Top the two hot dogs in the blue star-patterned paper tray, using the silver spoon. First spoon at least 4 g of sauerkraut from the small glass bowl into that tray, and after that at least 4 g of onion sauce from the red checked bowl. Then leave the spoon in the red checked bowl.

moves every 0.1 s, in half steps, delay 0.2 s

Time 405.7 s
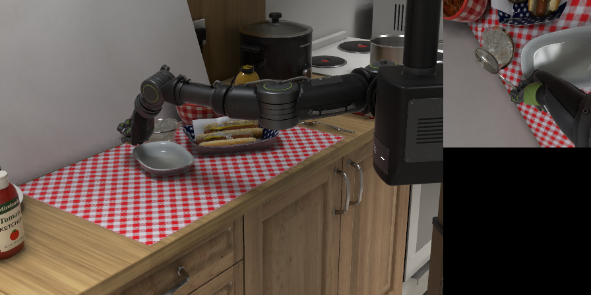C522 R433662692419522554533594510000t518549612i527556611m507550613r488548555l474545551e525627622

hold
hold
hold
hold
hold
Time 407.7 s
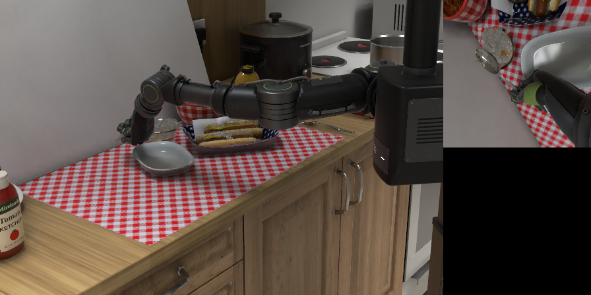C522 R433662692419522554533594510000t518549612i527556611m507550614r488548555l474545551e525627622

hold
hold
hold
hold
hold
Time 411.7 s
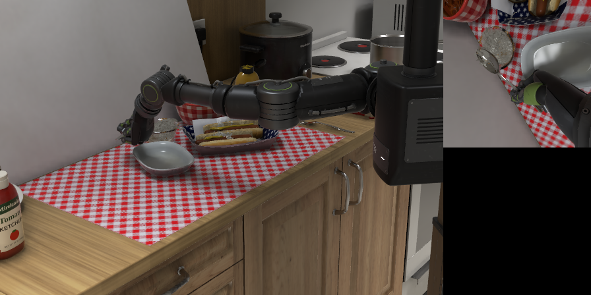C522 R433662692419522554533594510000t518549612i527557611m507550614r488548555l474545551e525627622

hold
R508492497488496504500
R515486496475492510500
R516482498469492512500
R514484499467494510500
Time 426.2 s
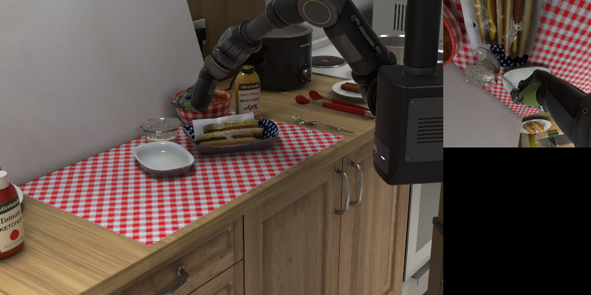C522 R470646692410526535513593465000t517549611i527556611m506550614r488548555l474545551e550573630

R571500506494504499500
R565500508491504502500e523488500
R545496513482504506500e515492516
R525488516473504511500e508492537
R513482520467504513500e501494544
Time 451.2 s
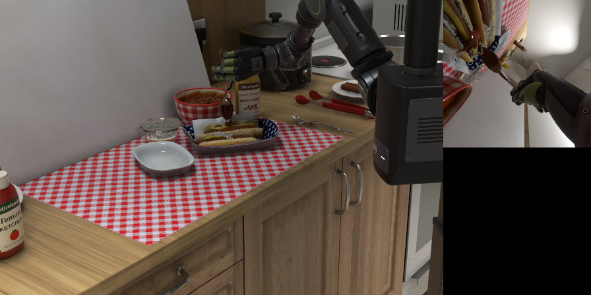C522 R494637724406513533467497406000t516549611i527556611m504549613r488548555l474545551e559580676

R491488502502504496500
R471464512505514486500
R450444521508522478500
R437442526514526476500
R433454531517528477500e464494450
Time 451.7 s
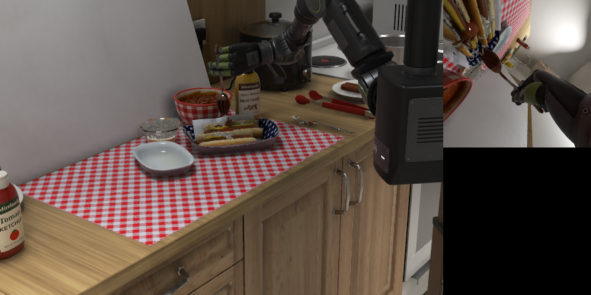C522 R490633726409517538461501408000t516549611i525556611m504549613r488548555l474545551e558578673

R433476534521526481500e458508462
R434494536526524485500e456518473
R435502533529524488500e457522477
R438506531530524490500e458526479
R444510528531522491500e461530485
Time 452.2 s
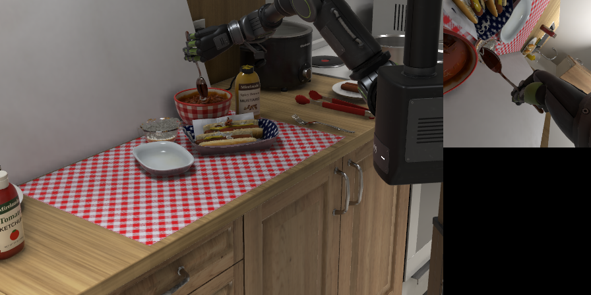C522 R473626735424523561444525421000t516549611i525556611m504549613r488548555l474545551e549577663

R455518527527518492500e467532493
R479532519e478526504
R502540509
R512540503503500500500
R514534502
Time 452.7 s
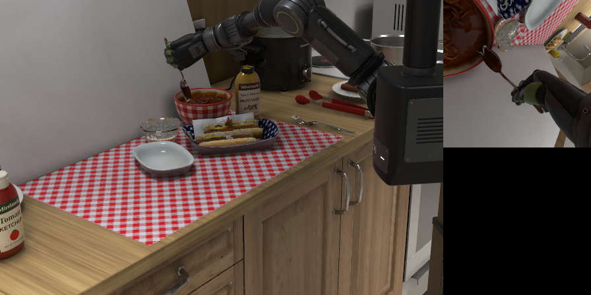C522 R462631742435515574436542436000t516549611i525556611m504549613r488548555l474545551e541584660

R511530501
R508526501502500499500
R508522501
R511520501503500498500t501517492i499489496m501494497
R511520501506500498500e491510502
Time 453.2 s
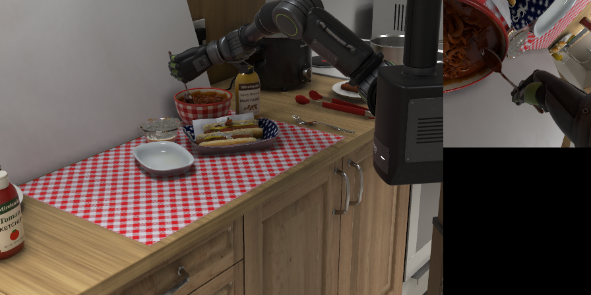C522 R465640743435514574436543436000t516550611i525557611m504549613r488548555l474545551e540586662

R510520500505500496500e489512499
R506518498506500495500i496488495m501494497
R505518496508500494500
R505518496508500491500
R505516496509500488500i499490496m501493496
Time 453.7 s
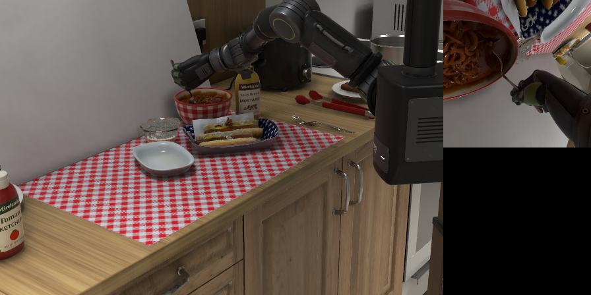C522 R466645744435512575438548438000t516550611i525556611m504549613r488548555l474545551e538588662

R503514498510500487500
R503512498512500486500
R504510499511500484500i498489496m499497499
R506510501511500484500m499499500
R506510501511500484500
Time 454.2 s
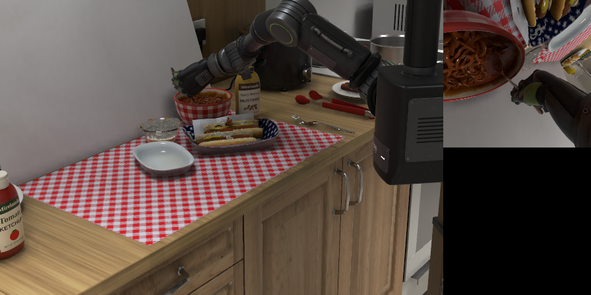C522 R467649743436513576444560443000t517549612i526556611m507549613r488548555l474545551e536590660

R506510501511500481500i495488495m500496498
R506508501511498481500
R504506499512498480500e487514483
R502506496514496479500t502518492i498490496m498494497
R500504490517494479500
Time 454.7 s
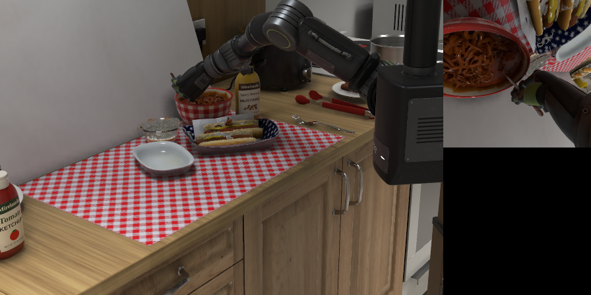C522 R468652744438515577454573449000t517549612i525556611m507549614r488548555l474545551e534591657

R500500487515490481500
R501498484515488481500
R500498480517486477500
R499500476520484474500
R500500474522482476500t501517492
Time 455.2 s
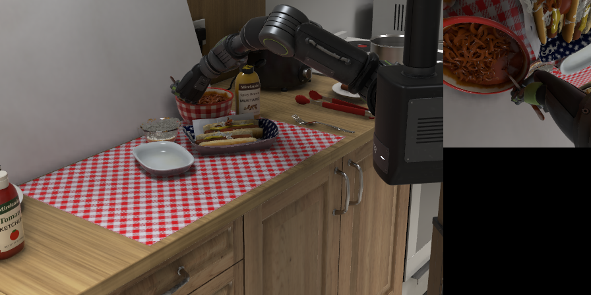C522 R467653741435517574473586457000t518549612i526557611m507549613r488548555l474545551e531594652

R502502473524482476500e489514466
R503504475524482476500
R506504475524484476500
R507504477526484478500
R511504479527484476500
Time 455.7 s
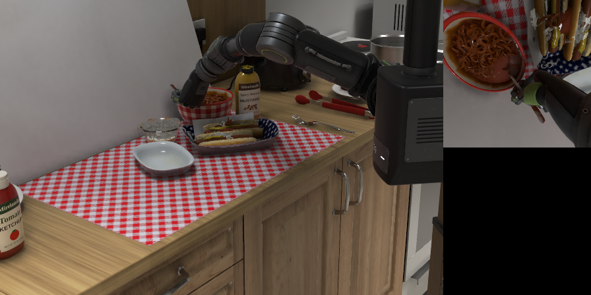C522 R467655735428518567498596473000t518549612i526557611m507548613r488548555l474545551e529596644

R512500480528484478500
R512494483527486479500
R509486485527488482500e499512466
R507478487523488484500e500512467
R506472488522490486500
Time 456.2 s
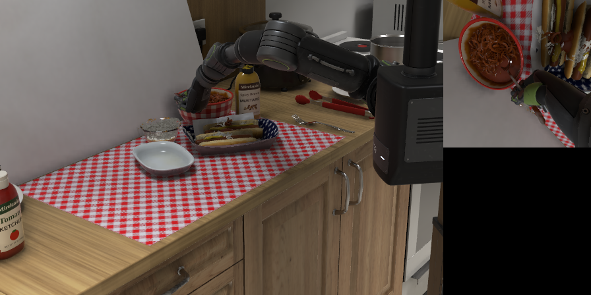C522 R469655730422517560519598497000t518549612i526557611m507548613r488548555l474545551e528598635

R503474490517494489500
hold
Rt500517492
R502498499
hold
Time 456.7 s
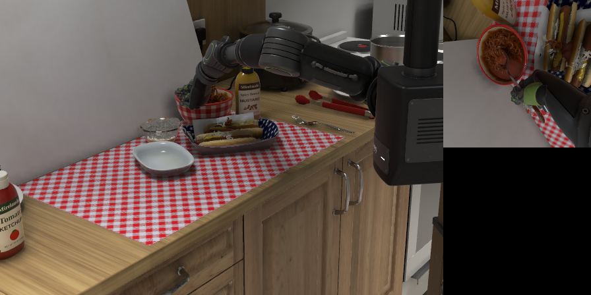C522 R469650728420516558527595512000t518549611i526557611m507548613r488548555l474545551e528600629

hold
Rt499517492
R502496496
Ri498490496
R503496498
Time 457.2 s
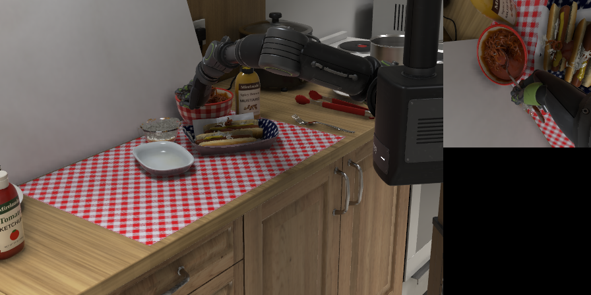C522 R469650728420516558527596512000t518549611i526557611m507548613r488548555l474545551e529600629

hold
hold
R503498498
hold
hold
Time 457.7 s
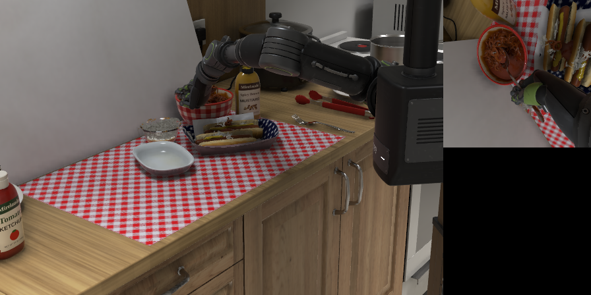C522 R469650728420516558527596512000t518549611i527556611m507548613r488548555l474545551e529600628

hold
hold
hold
hold
hold
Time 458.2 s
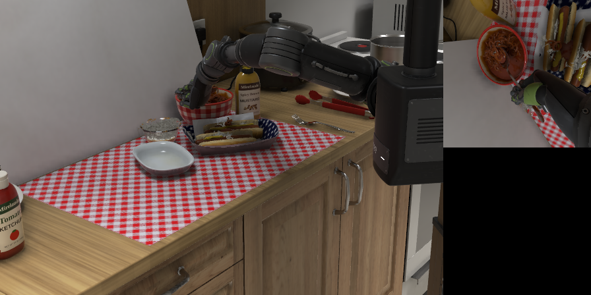C522 R469650728420516558527596512000t518549611i527556611m507548613r488548555l474545551e529600628

hold
hold
hold
hold
hold
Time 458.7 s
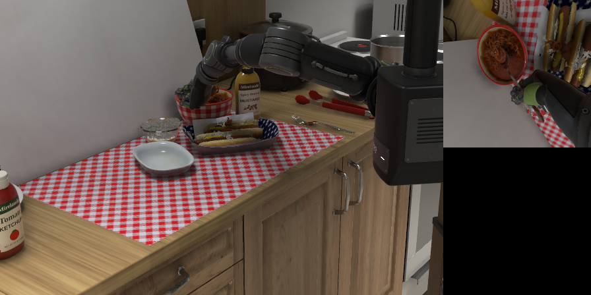C522 R469650728420516558527596512000t518549611i527556611m507548613r488548555l474545551e529600628

hold
hold
hold
hold
hold
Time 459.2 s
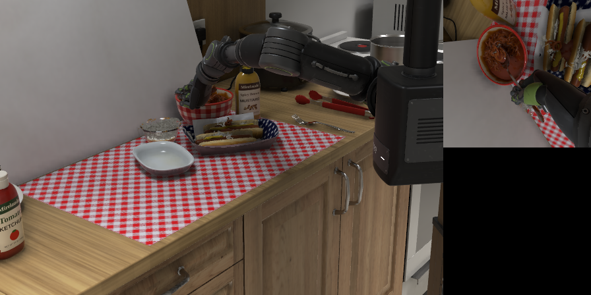C522 R469650728420516558527596512000t518549611i527556611m507548613r488548555l474545551e529600628

hold
hold
hold
hold
hold
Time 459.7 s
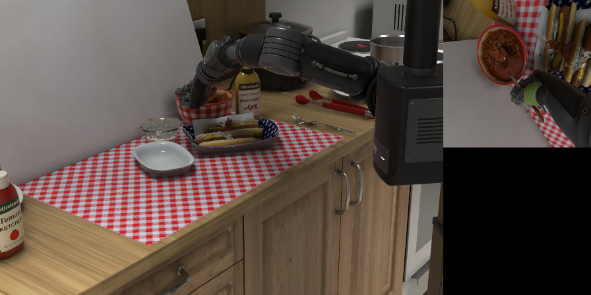C522 R469650728420516558527596512000t518549611i527556611m507548613r488548555l474545551e529600628

hold
hold
hold
hold
hold
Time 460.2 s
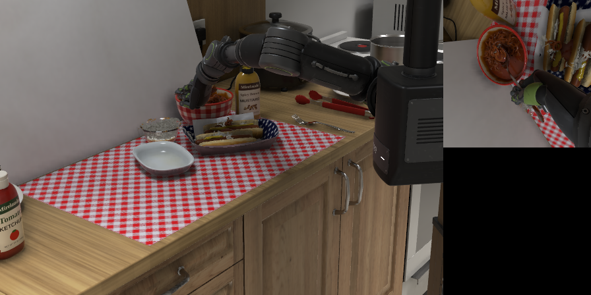C522 R469650728420516558527596512000t518549611i527556611m507548613r488548555l474545551e529600628

hold
hold
hold
hold
hold
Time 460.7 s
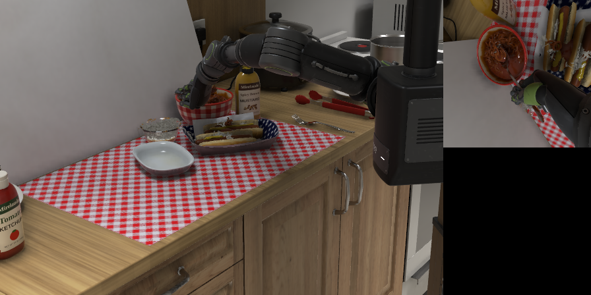C522 R469650728420516558527596512000t518549611i527556611m507548613r488548555l474545551e529600628

hold
hold
hold
Ri497491497
hold
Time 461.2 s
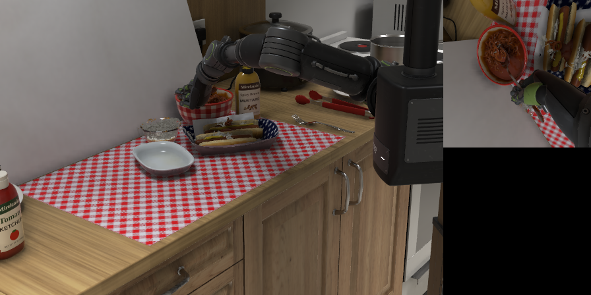C522 R469650728420516558527596512000t518549611i527556611m507548613r488548555l474545551e529600628

hold
hold
hold
hold
hold
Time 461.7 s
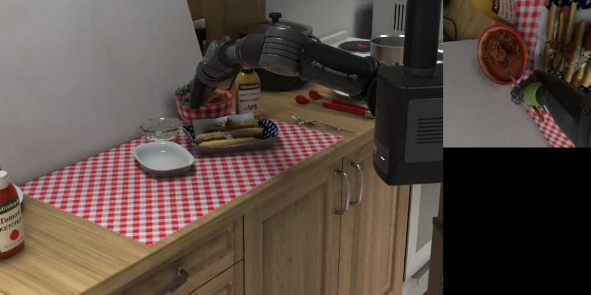C522 R469650728420516558527596512000t517549611i526557611m507548613r488548555l474545551e529600628

hold
hold
hold
hold
hold
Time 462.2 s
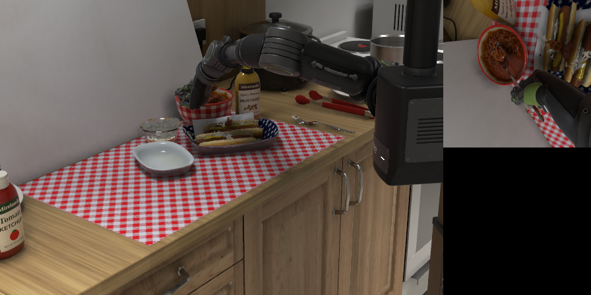C522 R469650728420516558527596512000t517549611i526557611m507548613r488548555l474545551e529600628

hold
hold
hold
Ri498491497
hold
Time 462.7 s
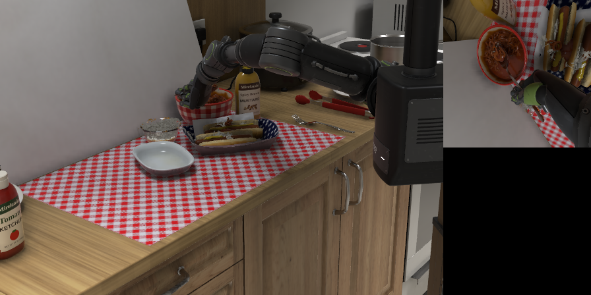C522 R469650728420516558527596512000t517549611i526557611m507548613r488548555l474545551e529600628

hold
hold
hold
hold
hold
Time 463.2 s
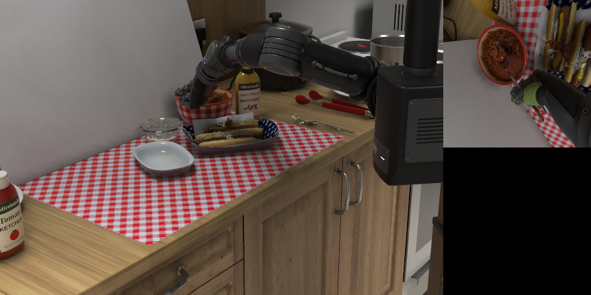C522 R469650728420516558527596512000t518549611i527556611m507548613r488548555l474545551e529600628

hold
hold
hold
hold
hold
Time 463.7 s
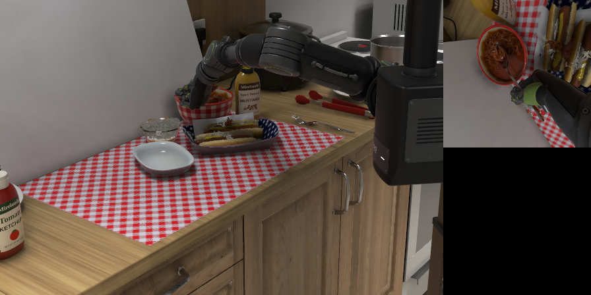C522 R469650728420516558527596512000t518549611i527556611m507548613r488548555l474545551e529600628

hold
hold
hold
hold
hold
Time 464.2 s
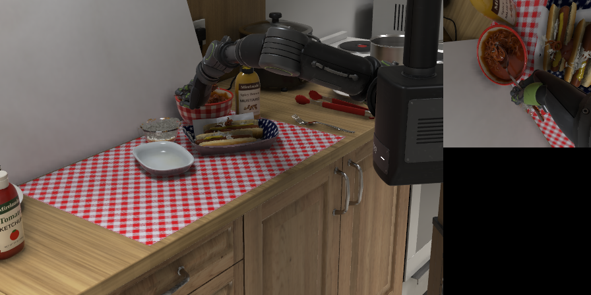C522 R469650728420516558527596512000t518549611i527556611m507548613r488548555l474545551e529600628

hold
hold
hold
hold
hold
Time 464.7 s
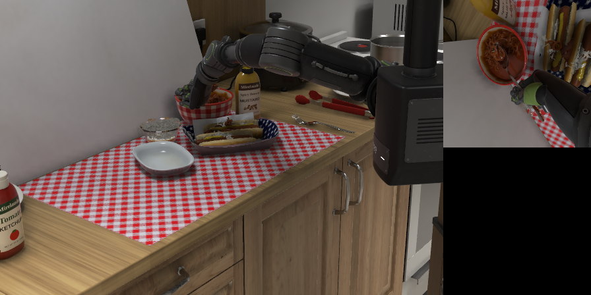C522 R469650728420516558527596512000t518549611i527556611m507548613r488548555l474545551e529600628

hold
hold
hold
hold
hold
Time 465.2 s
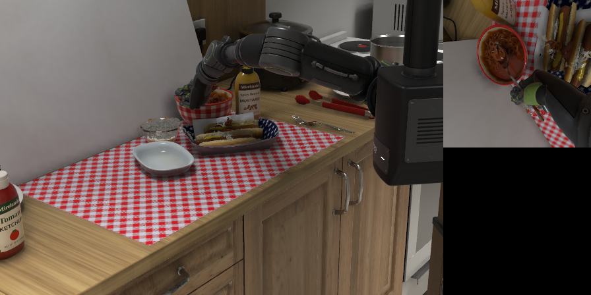C522 R469650728420516558527596512000t518549611i527556611m507548613r488548555l474545551e529600628

hold
hold
hold
hold
hold
